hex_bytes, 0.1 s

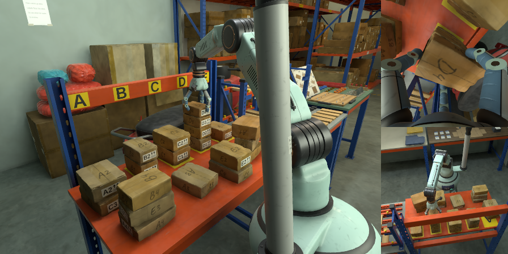R 35 323 1092, 0 100 -1, -69 0 72, 93, tips 0 -56 147, 48 26 147, -47 24 147. Base. Camera 545, -1 37 93, 100 2 0

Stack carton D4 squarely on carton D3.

8017FC8188008008007398008008007FA8197FE800800800800800800
